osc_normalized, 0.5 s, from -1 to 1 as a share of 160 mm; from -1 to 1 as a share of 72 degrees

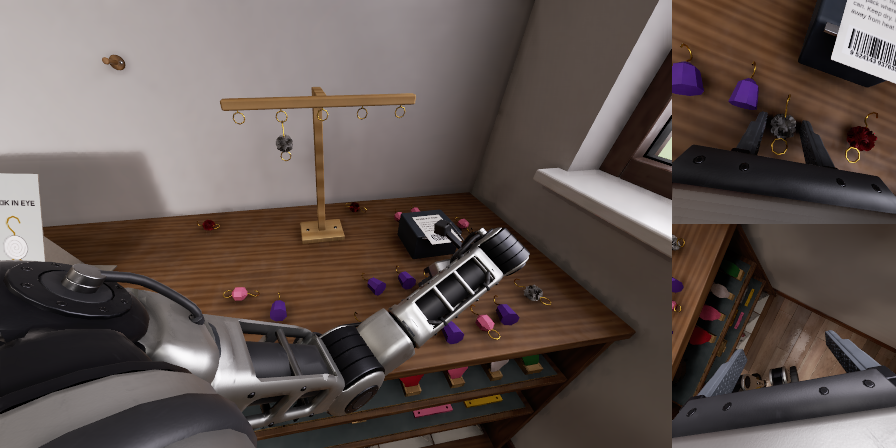R 376 -240 931, 34 0 -94, -1 -100 0, 110. L 562 163 797, 27 43 -86, 84 -53 0, 46. Base. Head 41 35. Camera 106 58 1248, 61 54 -57, 66 -75 0

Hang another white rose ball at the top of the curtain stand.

[0.000, 0.000, 0.000, 0.000, 0.000, 0.000, -1.00, -0.003, 0.005, 0.084, 0.000, 0.000, 0.000, 0.49, 0.000, 0.000, 0.000, 0.000, 0.000]
